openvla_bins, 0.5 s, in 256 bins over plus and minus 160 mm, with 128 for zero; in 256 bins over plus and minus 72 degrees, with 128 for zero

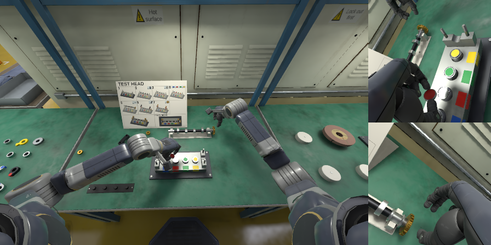R 190 -6 780, 0 66 75, -4 -75 66, 40, tips 15 19 124, 24 74 126, 6 74 125, -10 40 66, -21 39 60. L -57 163 653, 0 66 75, -69 55 -48, 10, tips 18 -29 106, 18 -63 108, 6 -44 68, -10 -41 61, -21 -40 55. Base. Camera 709, 0 -66 -76

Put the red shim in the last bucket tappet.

128 128 128 128 128 128 106 128 128 128 128 128 128 128 128 128 128 128 128 128 128 128 138 142 149 128 123 123 16 128 128 128 128 129 128 128 128 127 128 127 126 128 128 127 128 128 128
